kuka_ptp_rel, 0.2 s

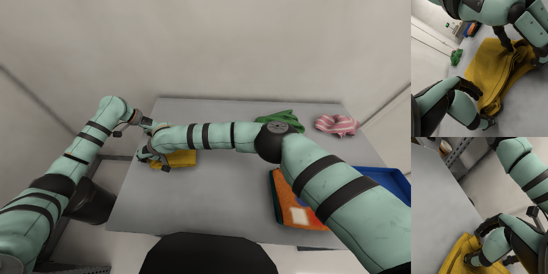R joints 88 0 -87 66 85 -42 5, 420 242 20, 17 0 -98, -1 100 0, 46, tips 12 10 105, 18 68 105, 3 69 105. L joints 39 41 -15 80 106 -96 -44, 544 255 20, 17 0 -99, -8 100 -1, 44, tips 13 -11 104, 18 -68 105, 3 -68 105. Torso joints 231. Base. Camera 147 9 547, 60 6 -79, 8 -100 -1

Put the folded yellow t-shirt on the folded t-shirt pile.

R: PTP_REL {A1 -0.82, A2 -0.67, A3 -0.17, A4 -1.29, A5 -0.05, A6 0.48, A7 -1.11}
R: GRIP(45.9)
L: PTP_REL {A1 -0.04, A2 -0.64, A3 -0.06, A4 -1.37, A5 -0.56, A6 0.54, A7 -1.37}
L: GRIP(44.2)
